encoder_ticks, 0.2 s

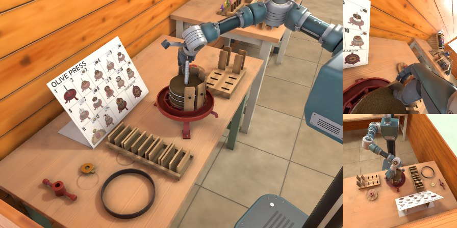R joints 103 0 -110 72 71 -87 110, 630 84 193, 3 -1 -100, 81 -59 3, 21, tips 14 29 124, 24 65 125, 6 65 125, -10 40 61, -21 39 56. Torso joints 630. Base. Camera -67 821 838, 54 -52 -67, -69 -73 1
3220,2047,797,2871,2860,1061,3298,21,14,29,124,24,65,125,6,65,125,-10,40,61,-21,39,56,630,0,0,2048

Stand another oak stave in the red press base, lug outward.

3228,2050,804,2873,2865,1054,3292,22,14,29,124,23,66,125,6,65,125,-10,40,63,-21,39,57,630,0,0,2048
